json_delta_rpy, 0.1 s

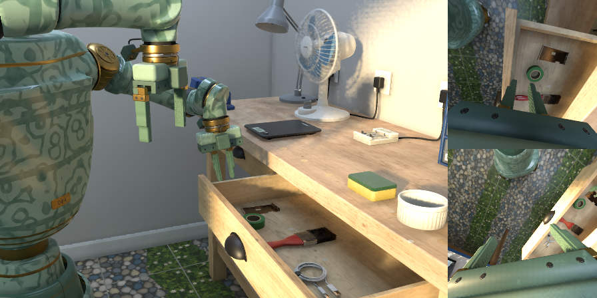R 479 -35 346, 0 0 -100, 0 100 0, 110. L 460 276 143, 17 0 -99, 75 65 13, 24. Camera 918 -708 548, -41 86 -30, 91 42 -1

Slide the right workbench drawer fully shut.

{"left": {"position": {"x": -4.1, "y": -21.7, "z": -0.2}, "rotation": {"roll": 1.4, "pitch": -0.7, "yaw": 0.3}}}
